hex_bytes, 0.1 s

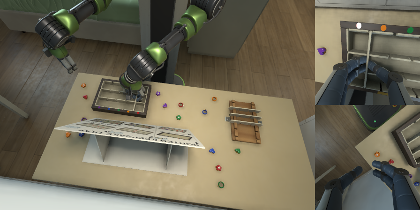R -379 616 521, 0 100 1, 78 0 -63, 22, tips 0 -20 146, 12 19 146, -12 19 146. L -76 695 418, 12 99 -1, -98 12 13, 0, tips 0 7 145, 12 -8 146, -12 -8 146. Base. Camera 730, 3 88 48, 100 -3 0

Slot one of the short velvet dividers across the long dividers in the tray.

800800800800800800D2F800800800800800800800800800800800800800800800FFF800800800800800800800800800800800800
